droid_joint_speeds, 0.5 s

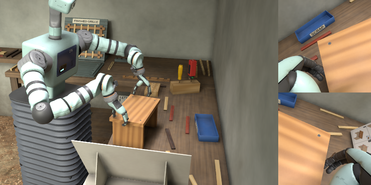R joints 50 53 -34 114 91 -113 115, 491 -185 162, -20 29 -93, 91 -29 -29, 54, tips 13 6 105, 18 73 105, 3 73 105. L joints 66 48 -52 110 95 -110 129, 488 103 163, -26 -32 -91, -88 -31 36, 55, tips 13 -5 105, 18 -73 105, 3 -73 105. Torso joints 240. Base. Camera 1027 -1388 893, -31 86 -41, 94 35 2

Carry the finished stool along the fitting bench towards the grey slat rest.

[0.00, 0.00, 0.00, 0.00, 0.00, 0.00, 0.00, 0.51, 0.000, 0.000, 0.000, 0.000, 0.000, 0.000, 0.000, 0.000, 0.000, 0.00, 0.00, 0.00, 0.00, 0.00, 0.00, 0.00, 0.50, 0.000, 0.000, 0.000, 0.000, 0.000, 0.000, 0.000, 0.000, 0.000, 0.000, 0.007, -0.029, 0.006]
